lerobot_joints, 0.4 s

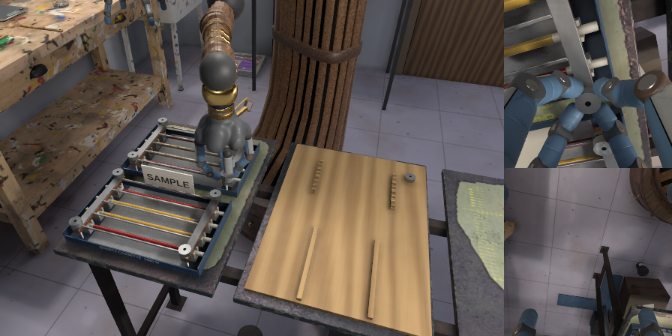R joints 84 65 -101 133 64 -100 -41, 462 -353 236, 0 0 -100, 0 100 0, 195, tips 0 -110 179, 109 0 179, 0 109 179, -109 0 179. L joints -37 47 90 94 -47 -93 -83, 627 400 67, 0 0 -100, -89 46 0, 22, tips 0 21 178, 21 0 179, 0 -21 178, -20 0 178. Torso joints 489. Camera 1049 1027 730, -48 -59 -65, -77 63 -1
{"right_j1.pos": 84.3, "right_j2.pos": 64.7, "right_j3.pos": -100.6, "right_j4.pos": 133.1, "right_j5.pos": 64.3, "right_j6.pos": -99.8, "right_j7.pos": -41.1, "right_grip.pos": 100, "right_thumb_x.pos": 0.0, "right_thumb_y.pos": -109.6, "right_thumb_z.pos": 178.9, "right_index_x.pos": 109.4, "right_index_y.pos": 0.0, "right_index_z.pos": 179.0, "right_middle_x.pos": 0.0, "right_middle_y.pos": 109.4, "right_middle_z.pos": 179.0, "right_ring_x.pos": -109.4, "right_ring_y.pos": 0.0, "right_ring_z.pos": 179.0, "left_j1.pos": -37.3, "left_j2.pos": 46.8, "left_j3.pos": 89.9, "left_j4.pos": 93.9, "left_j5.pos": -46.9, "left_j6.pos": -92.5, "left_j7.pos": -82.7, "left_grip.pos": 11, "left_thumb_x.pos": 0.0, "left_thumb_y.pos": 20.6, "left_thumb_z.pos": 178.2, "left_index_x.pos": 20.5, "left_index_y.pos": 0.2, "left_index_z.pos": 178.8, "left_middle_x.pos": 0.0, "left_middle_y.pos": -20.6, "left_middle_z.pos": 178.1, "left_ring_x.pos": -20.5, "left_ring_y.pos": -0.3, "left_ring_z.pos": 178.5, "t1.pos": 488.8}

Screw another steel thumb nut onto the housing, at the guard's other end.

{"right_j1.pos": 84.3, "right_j2.pos": 64.6, "right_j3.pos": -100.7, "right_j4.pos": 133.0, "right_j5.pos": 64.2, "right_j6.pos": -99.7, "right_j7.pos": -41.1, "right_grip.pos": 100, "right_thumb_x.pos": 0.0, "right_thumb_y.pos": -109.6, "right_thumb_z.pos": 178.9, "right_index_x.pos": 109.4, "right_index_y.pos": 0.0, "right_index_z.pos": 179.0, "right_middle_x.pos": 0.0, "right_middle_y.pos": 109.4, "right_middle_z.pos": 179.0, "right_ring_x.pos": -109.4, "right_ring_y.pos": 0.0, "right_ring_z.pos": 179.0, "left_j1.pos": -37.1, "left_j2.pos": 43.3, "left_j3.pos": 86.3, "left_j4.pos": 93.9, "left_j5.pos": -43.3, "left_j6.pos": -95.2, "left_j7.pos": -100.5, "left_grip.pos": 13, "left_thumb_x.pos": 0.0, "left_thumb_y.pos": 22.8, "left_thumb_z.pos": 178.6, "left_index_x.pos": 22.7, "left_index_y.pos": -0.1, "left_index_z.pos": 179.2, "left_middle_x.pos": -0.2, "left_middle_y.pos": -23.3, "left_middle_z.pos": 178.4, "left_ring_x.pos": -23.3, "left_ring_y.pos": 0.1, "left_ring_z.pos": 178.8, "t1.pos": 489.8}
